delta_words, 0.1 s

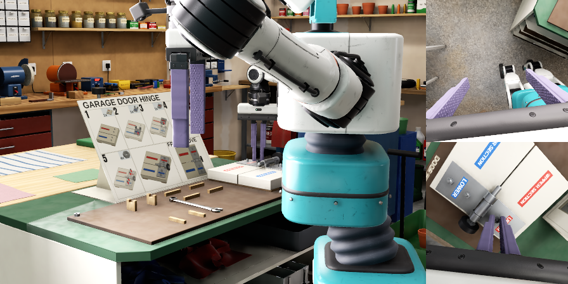R 141 370 1908, 0 100 0, -99 0 13, 12. L -38 154 999, 0 100 0, 16 0 99, 128. Base. Camera 437, 0 17 99, 100 0 0

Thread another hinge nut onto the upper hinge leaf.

R down 2 cw 30 close 12 L away 1 B500500500
